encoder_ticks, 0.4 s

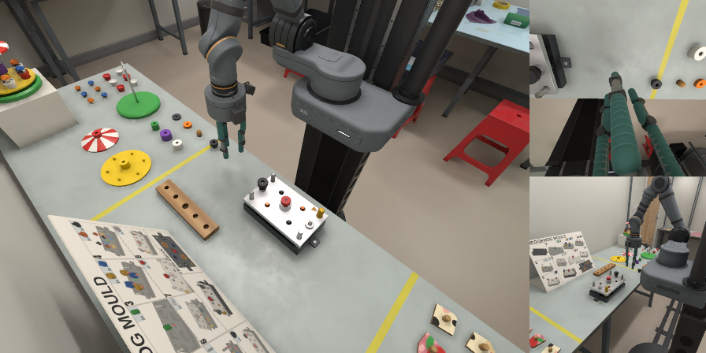R joints 86 -88 23 135 -6 25 -51, 332 -148 93, -1 0 -100, 71 -70 -1, 43. Torso joints 766. Base. Camera 694 293 657, -48 -41 -78, -67 74 3
3028,1050,2315,3588,1983,2332,1470,43,766,0,0,2048

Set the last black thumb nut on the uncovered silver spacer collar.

3096,1207,2380,3561,1978,2283,1101,43,763,0,0,2048
